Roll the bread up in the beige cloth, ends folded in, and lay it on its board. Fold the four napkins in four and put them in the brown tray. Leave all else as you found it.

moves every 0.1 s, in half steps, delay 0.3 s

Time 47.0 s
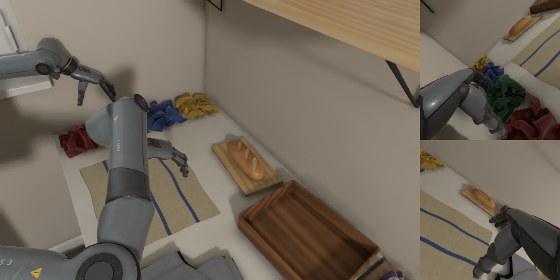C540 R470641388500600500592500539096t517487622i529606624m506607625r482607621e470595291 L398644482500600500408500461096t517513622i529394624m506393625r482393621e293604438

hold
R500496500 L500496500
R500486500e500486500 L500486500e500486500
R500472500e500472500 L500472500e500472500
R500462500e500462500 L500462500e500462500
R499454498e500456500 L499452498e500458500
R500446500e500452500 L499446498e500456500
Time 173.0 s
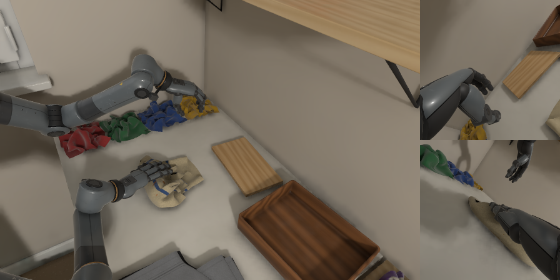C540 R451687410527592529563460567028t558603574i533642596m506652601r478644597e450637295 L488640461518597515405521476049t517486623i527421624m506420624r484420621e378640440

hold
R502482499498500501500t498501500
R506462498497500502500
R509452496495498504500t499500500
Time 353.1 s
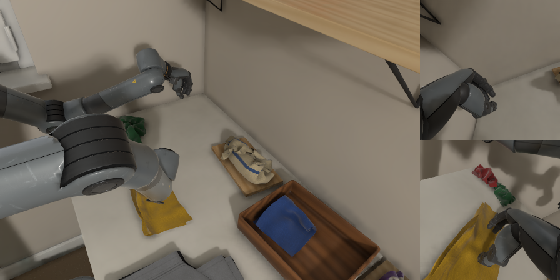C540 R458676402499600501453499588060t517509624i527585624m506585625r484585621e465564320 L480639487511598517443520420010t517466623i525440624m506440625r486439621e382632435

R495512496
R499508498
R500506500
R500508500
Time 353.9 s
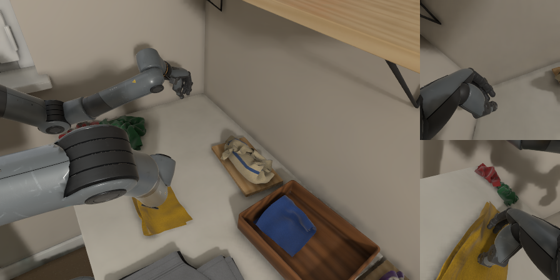C540 R455680401500600501453499588060t517508623i527585624m506585625r484585621e465568320 L480639487511598517443520420010t517466623i525440624m506440625r486439621e382632435

Rt501513499i499493500m500497499
Rt501518499i499491500m500495500r500495500
R500506500t501517498i499492499m500494499r500496500
Rt501514498i499492499m500493499r500495500
Rt501510498i499492499m500493499r501494500
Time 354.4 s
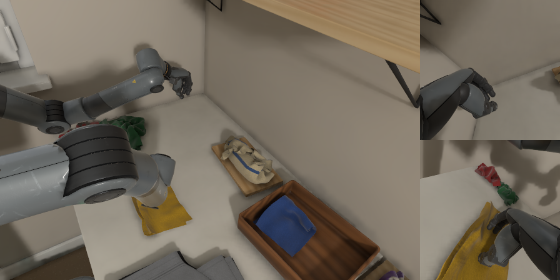C540 R456680401500600501453499588051t517514623i527579624m506582624r485579621e465567320 L480639487511598517443520420010t517466623i525440624m506440625r486439621e382633435

Rt501507499r501494500
R502506499501500502500t500505500i500494500m500495501r501494500
Rm500496500r500495500
Rt500503500i500496500m500496500r500496500
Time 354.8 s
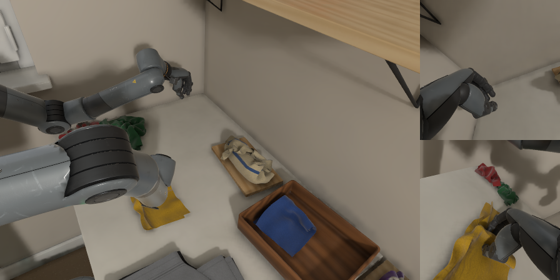C540 R455680401499600501453499588027t518529621i526571623m506575623r485574621e465568320 L480639487511598517443520420010t517466623i525440624m506440625r486439621e382633435

R500508497t500503500i500496500m500496500r500496499
R500508497500500500500i500496500r500496500
Rt500505499i500496499m500496500r500496500
Rt500505499i500496499r500497500
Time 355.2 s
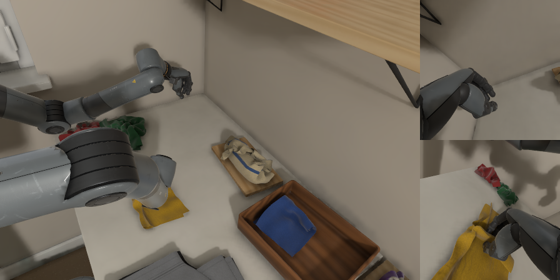C540 R455680401499600502453498588017t518534621i525566623m506569623r486568621e466568319 L480639487511598517443520420010t517466623i525440624m506440625r486439621e382632435

R502506499500500500500t500505499i500496499m500497500r500497500
R502506499t500504499i500496500m500497500
R502506499500500500500t500504499r500498500
Ri500497500m500498500r500498500
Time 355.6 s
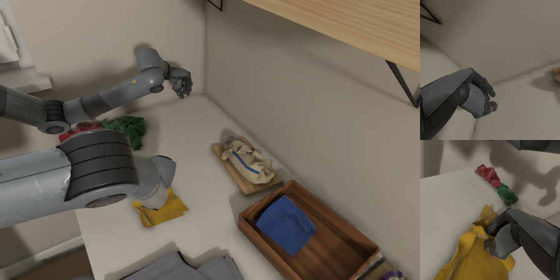C540 R455680401499600502452498588008t518538620i525561623m506565623r486563621e466569319 L480639487511598517443520420010t517466623i525440624m506440625r486439621e382633435

R503508498500500500500t501504499i500496499m500498500r500497500
Rm500498500
R502508496500500500500t501505499m500498500
Ri500496499r500499500
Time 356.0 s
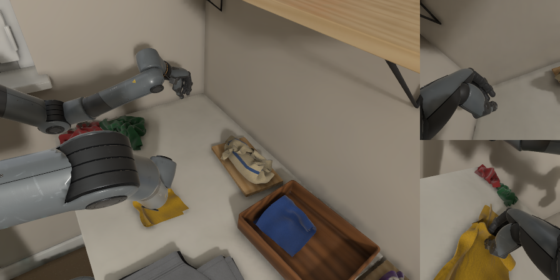C540 R455680401498600503452497588003t518541620i525559623m506562623r486560621e466569318 L480639487511598517443520420010t517466623i525440624m506440625r486439621e382633435

R502508499500500500500i500495499m500498500r500499500
Rt500505499r500498500
Rm500498500
R502508496t501506498i500494499
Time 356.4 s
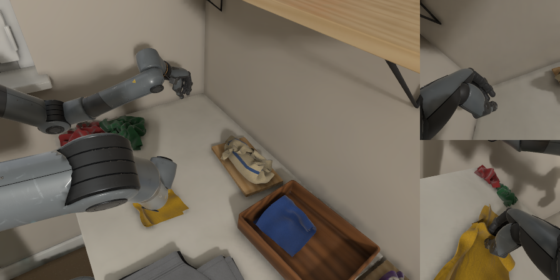C540 R455680401498600503452496588001t518541620i525559623m506560623r486558621e466570318 L480639487511598517443520420010t517466623i525440624m506440625r486439621e382632435

Rm500498500r500499500
R502508499t501506498m500497499r500499500
Rt501507498i499493498
Rr500499500
Rr500499500
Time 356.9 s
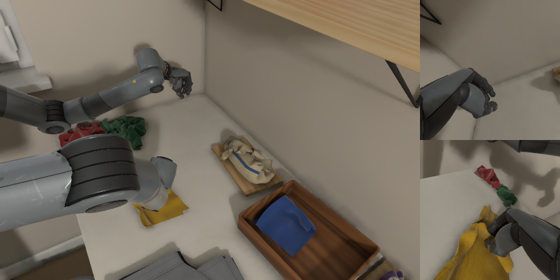C540 R455680401498600504452496588000t518541621i524558624m506558624r487556621e466570317 L480639487511598517443520420010t517466623i525440624m506440625r486439621e382633435

Rt501508497m500497499r500499500
R503504498t501510496i499492497m500496499
R500488497t501512496i499491497
R502468499t501513495i499490496r500499500
R500452500m500496499
R497448500i499490496m500495498r500499500
R497450500t502513495
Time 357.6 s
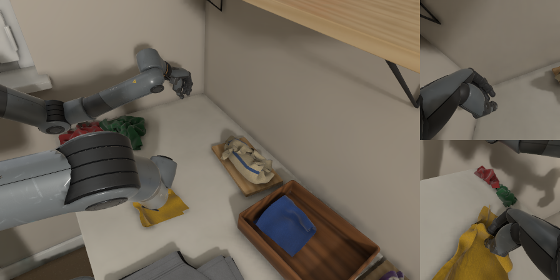C540 R456678401498600503452496588000t517542621i524557624m506558624r487554621e466569317 L480639487511598517443520420010t517466623i525440624m506440625r486439621e382633435

R500452500
R501452502
R500452500r500499500
R500452500
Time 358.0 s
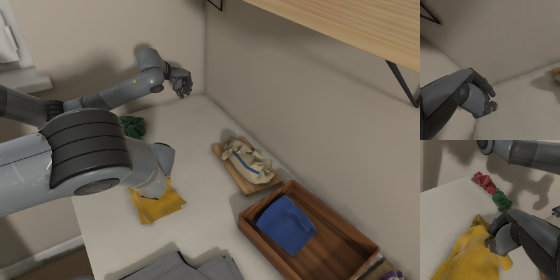C540 R455667400498600503452496588000t517542621i524557624m506558624r487554621e465559316 L480639487511598517443520420010t517466623i525440624m506440625r486439621e382632435

R502452499
R505452496501506502500
R506452495501512502500
R510454493503518500500
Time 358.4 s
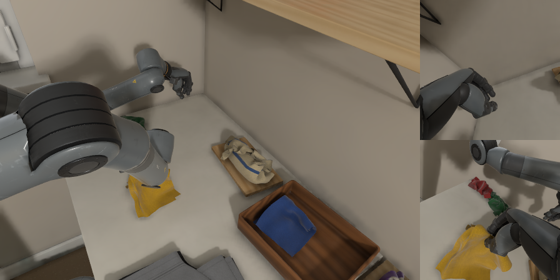C540 R456657401498600503452496588000t517542621i524557624m506558624r487553621e463550315 L480639487511598517443520420010t517466623i525440624m506440625r486439621e382632436

R513456490503522500500
R514458489501522502500
R514462489501522502500
R516470488503524500500
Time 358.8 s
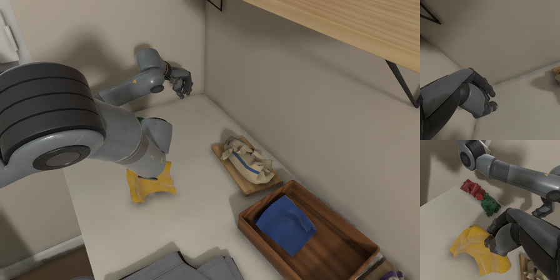C540 R458646399498600505462495592000t517542621i524557624m506558624r487553621e461542310 L480639487511598517443520420010t517466623i525440624m506440625r486439621e382632435

R519478485502524499500
R519486483500524500500
R519490483503524500500
R519492483503526500500
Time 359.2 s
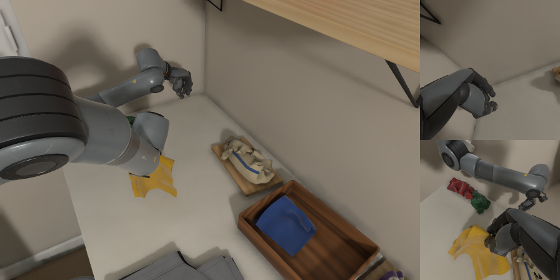C540 R461639397499600507479493597000t517542621i524557624m506558624r487553621e460537303 L480639487511598517443520420010t517466623i525440624m506440625r486439621e382632435

R520494480502526499500
R518494481502524499500
R519494483502524499500
R519494483500526500500
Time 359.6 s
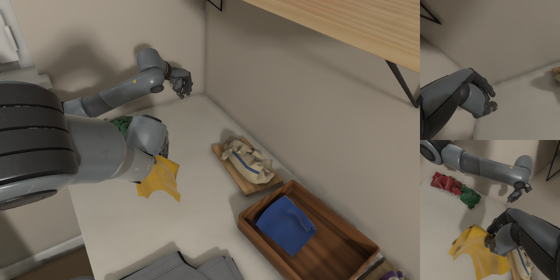C540 R466637393500600508498492600000t517542621i524557624m506558624r487553621e461538294 L480639487511598517443520420010t517466623i525440624m506440625r486439621e382633435

R519494483501526502500
R519494483503524500500
R517494482502522499500
R512498489502516499500
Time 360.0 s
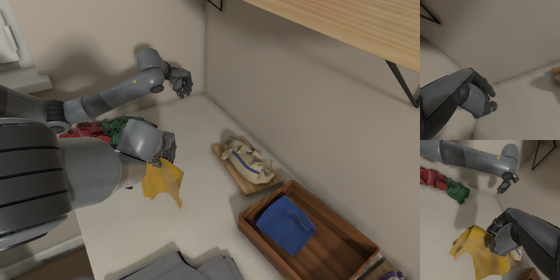C540 R470635389502600509517491598000t517542621i524557624m506558624r487553621e461541287 L480639487511598517443520420010t517466623i525440624m506440625r486439621e382632435

hold
hold
hold
hold
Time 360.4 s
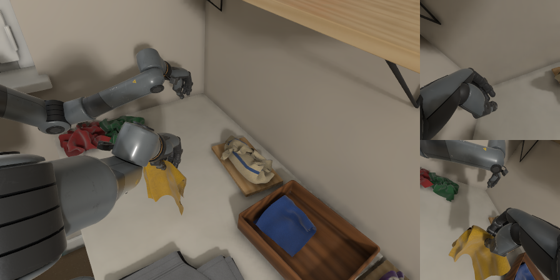C540 R473635387504599510530489595000t517542621i524557624m506558624r487553621e462544281 L480639487511598517443520420010t517466623i525440624m506440625r486439621e382632435

hold
hold
hold
hold
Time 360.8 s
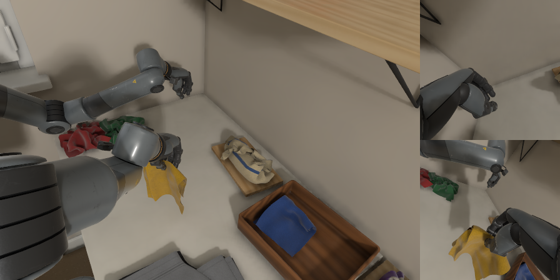C540 R473635387504599510530489595000t517542621i524557624m506558624r487553621e462544281 L480639487511598517443520420010t517466623i525440624m506440625r486439621e382633435

hold
hold
hold
hold
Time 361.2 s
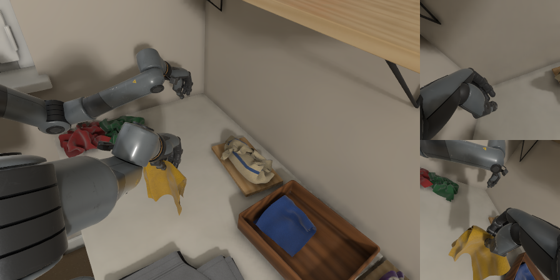C540 R473635387504599510530489595000t517542621i524557624m506558624r487553621e462544281 L480639487511598517443520420010t517466623i525440624m506440625r486439621e382633435

hold
hold
hold
hold
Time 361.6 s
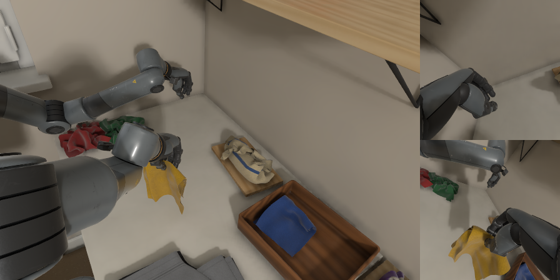C540 R473635387504599510530489595000t517542621i524557624m506558624r487553621e462544281 L480639487511598517443520420010t517466623i525440624m506440625r486439621e382633435

R516496485500506500500
R535492470502514499500
R543492464502518499500
R545494463502518499500
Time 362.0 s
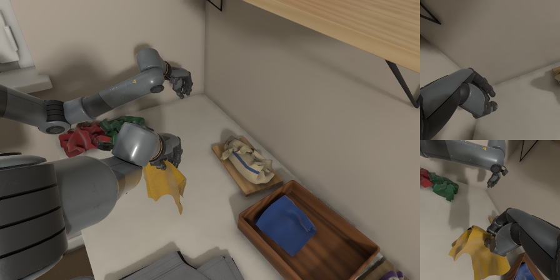C540 R474634386504599510532490594000t517542621i524557624m506558624r487553621e462544280 L480639487511598517443520420010t517466623i525440624m506440625r486439621e382633435

R543492464502516499500
R542492466502516499500
R542492466502516499500
R543492464502518499500
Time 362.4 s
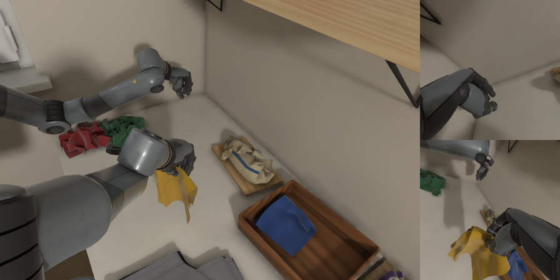C540 R483633379506599511542488590000t517542621i524557624m506558624r487553621e461545274 L480639487511598517443520420010t517466623i525440624m506440625r486439621e382633435

R543492464502518499500
R542494466502516499500
R543494467502516499500e491500482
R543492467503518498500e491500482
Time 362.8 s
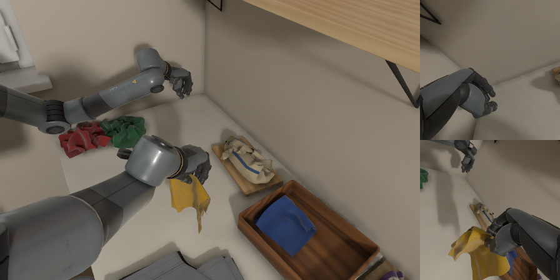C540 R492631371508599511553486583000t517542621i524557624m506558624r487553621e458545268 L480639487511598517443520420010t517466623i525440624m506440625r486439621e382633435

R542492466503518498500
R542494466502516499500
R542494466502514499500e494514479
R543494464502512499500e493514478
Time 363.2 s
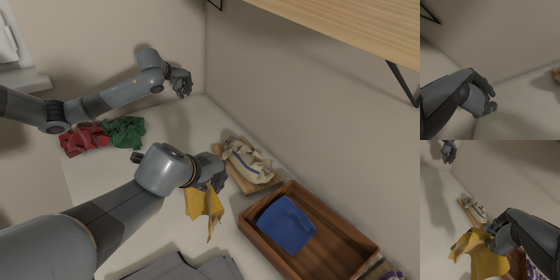C540 R502630364511599512564484576000t517542621i524557624m506558624r487553621e456546263 L480639487511598517443520420010t517466623i525440624m506440625r486439621e382633435

R543498464500508500500
R543498467500506500500
R543498467
R543498467500504500500e497510490
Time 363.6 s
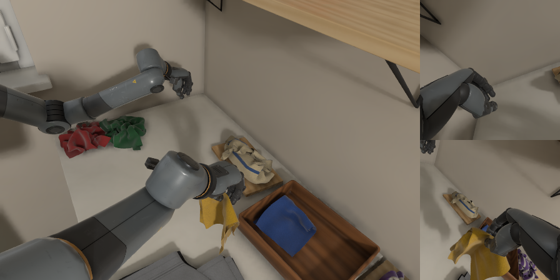C540 R511629357512599512571483569000t517542621i524557624m506558624r487553621e455548259 L480639487511598517443520420010t517466623i525440624m506440625r486439621e382632435

R545498466500506500500e498510491
R543500464499506498500
R543500464499504498500
R542500466500504500500e500506497
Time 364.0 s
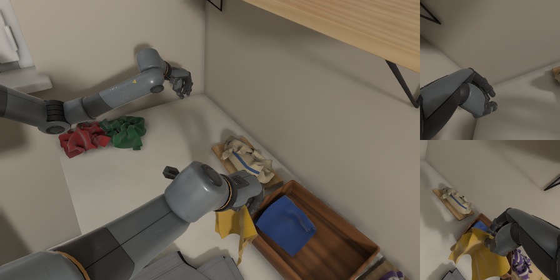C540 R521628349512599511573483566000t517542621i524557624m506558624r487553621e454549257 L480639487511598517443520420010t517466623i525440624m506440625r486439621e382633435

R543498467500506500500e500506497
R543498464500506500500e502506499
R545498466500504500500e503506500
R543500467500504500500e505504504
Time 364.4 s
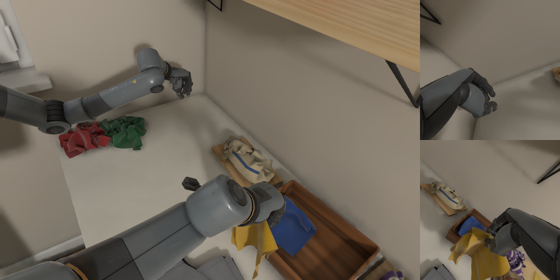C540 R531629342513599511575483564000t517542621i524557624m506558624r487553621e454550256 L480639487511598517443520420010t517466623i525440624m506440625r486439621e382633436

R543500467499506498500e505502506
R542498466e505502506
R542498466500504500500e506504508
R540498470500504500500e508508507
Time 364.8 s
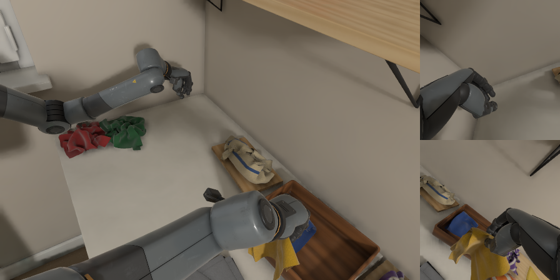C540 R540629334513599510577483561000t517542621i524557624m506558624r487553621e455551257 L480639487511598517443520420010t517466623i525440624m506440625r486439621e382632436

R525500481e505506504
R510500493500502500500e501502502
hold
hold
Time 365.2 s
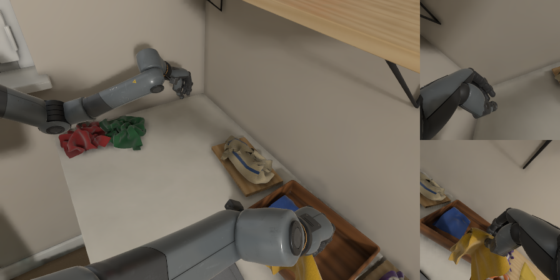C540 R549629328514599510579483559000t517542621i524557624m506558624r487553621e456552258 L480639487511598517443520420010t517466623i525440624m506440625r486439621e382633436

hold
hold
hold
R500498500 L500498500
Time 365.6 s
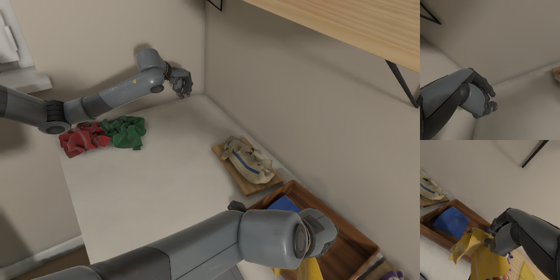C540 R550628327514599510580483558000t517542621i524557624m506558624r487553621e456552259 L480639487511598517443520420010t517466623i525440624m506440625r486439621e382633436

Re497504500 Le500502507
Re496508498 Le502508509
Re495514496 Le506514505
R499498498e492516496 Le509518506
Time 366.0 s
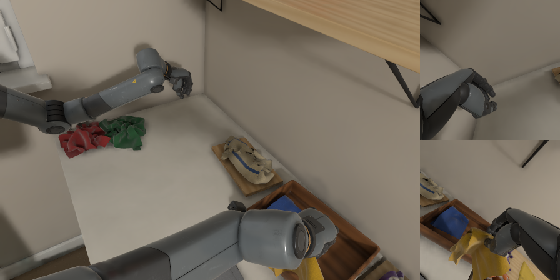C540 R550628327514599510580483558000t517542621i524557624m506558624r487553621e456552259 L480639487511598517443520420010t517466623i525440624m506440625r486439621e382633436

R499498498e492520496 Le510522507
Re492524496 Le512522506
Re492526496 Le512524506
Re492528496 Le513524507
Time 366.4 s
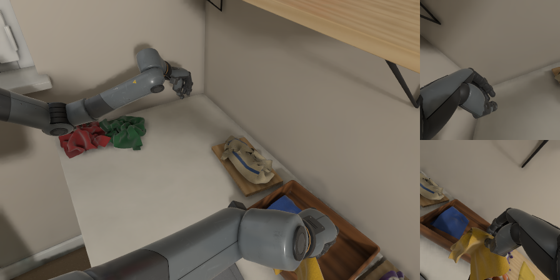C540 R550628327514599510580483558000t517542621i524557624m506558624r487553621e455555258 L480639487511598517443520420010t517466623i525440624m506440625r486439621e383635437

Re492530496 Le513524507
Re492530496 Le515524506
Re492530496 Le515524506
Re493530498 Le515522506
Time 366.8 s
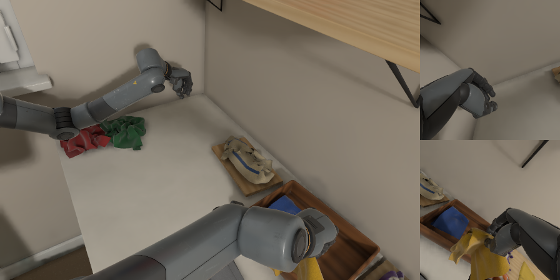C540 R550628327514599510580483558000t517542621i524557624m506558624r487553621e454560257 L480639487511598517443520420010t517466623i525440624m506440625r486439621e385641438

Re493530498 Le513522507
R498500501e493532498 Le515522506
Re494532499 Le515522506
R499500498e494528499 Le513518507
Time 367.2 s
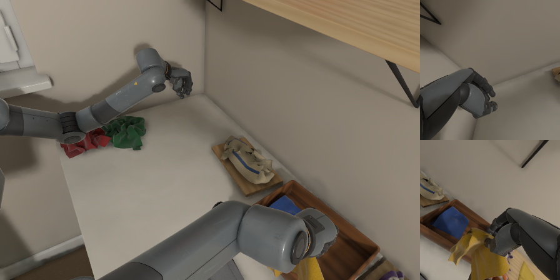C540 R550628327514599510580483558000t517542621i524557624m506558624r487553621e452567256 L480639487511598517443520420010t517466623i525440624m506440625r486439621e388646440

Re497522500 Le511514504
Re497516500 Le507510502
Re498512501 Le504508502
L498502501
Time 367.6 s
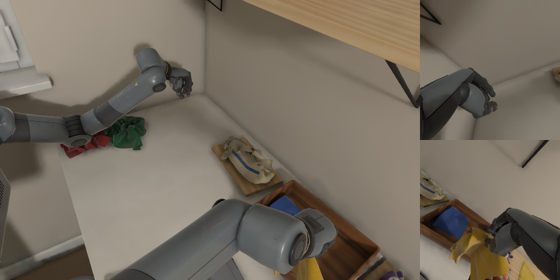C540 R550629327514599510580483558000t517542621i524557624m506558624r487553621e451574256 L480639487511598517443520420010t517466623i525440624m506440625r486439621e391651441

hold
hold
hold
R500502500
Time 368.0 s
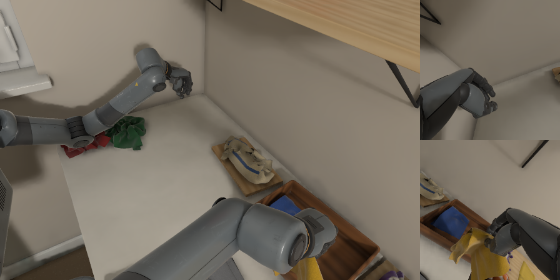C540 R550628327514599510580483558000t517542621i524557624m506558624r487553621e451576256 L480639488511598517443520420010t517466623i525440624m506440625r486439621e393652442

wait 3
L499500498
R499500498
R494508495500500503500
R487516490498500504500
R483520488496500505500 L500500500
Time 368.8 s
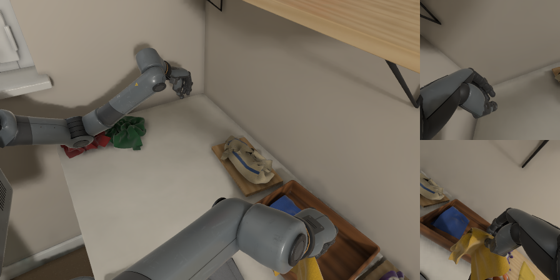C540 R550628327514599510580483558000t517542621i524557624m506558624r487553621e451576256 L480639487511598517443520420010t517466623i525440624m506440625r486439621e393652442

R483522488495500506500
R488524491496500505500
R492526493498500504500
R498526497498500504500
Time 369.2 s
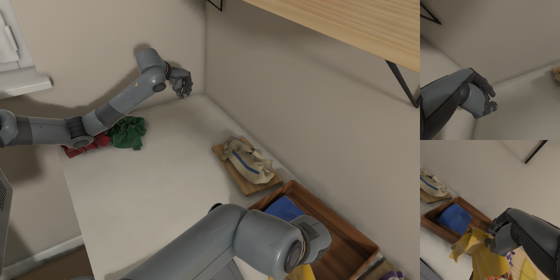C540 R547632325511599508580487558000t517542621i524557624m506558624r487553621e450577255 L480639487511598517443520420010t517466623i525440624m506440625r486439621e393652442

R501526502
R506524505498500501500
R510522507
R514516512
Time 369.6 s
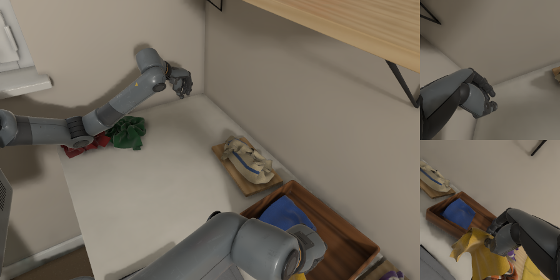C540 R545638324507600506580490559000t517542621i524557624m506558624r487553621e450578254 L480639487511598517443520420010t517466623i525440624m506440625r486439621e393652442

R518514514
R522510516
R523508517
R523508517
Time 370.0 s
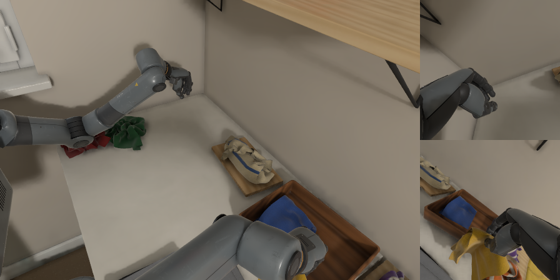C540 R548642326507600505581491559000t517542621i524557624m506558624r487553621e453579257 L480639487511598517443520420010t517466623i525440624m506440625r486439621e393652442

R523508517
R522510516
R522510516502500499500e515506529
R523508517
